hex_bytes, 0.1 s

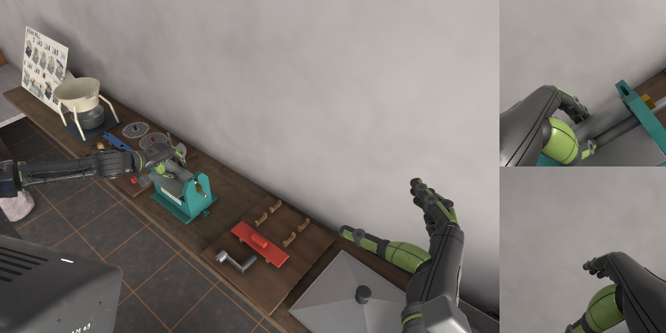R 166 350 281, -40 19 90, 87 -22 44, 96, tips 15 -12 123, 21 106 124, 4 106 125, -13 107 122, -28 104 102. L -250 703 746, 28 91 30, -60 41 -69, 24, tips 15 -25 124, 24 -64 126, 7 -64 126, -10 -43 56, -22 -42 51. Camera 837, -2 68 73, 100 3 0

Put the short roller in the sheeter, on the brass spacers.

8017FD7FD800800800000800800800800800800800800800800800800800800800800800800800800800B337FF81F8017FE7E28018017E4802800800800800800800
